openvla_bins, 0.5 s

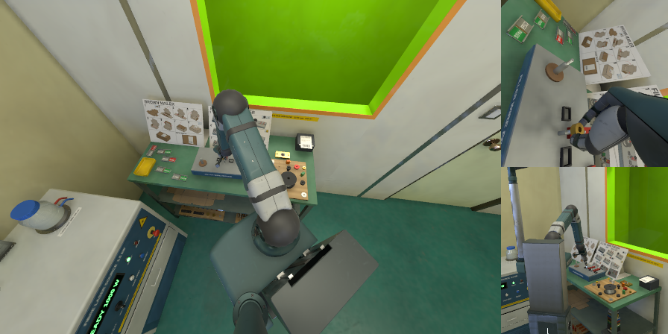R -169 -63 1040, 19 39 90, -70 -59 40, 8, tips 16 30 124, 15 62 126, 7 45 65. Base. Head -35 56. Camera 1797, 0 -56 -83

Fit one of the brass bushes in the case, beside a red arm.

129 131 133 128 128 128 0 128 126 129 128 130 129 128 127 130 128 128 128 128 128
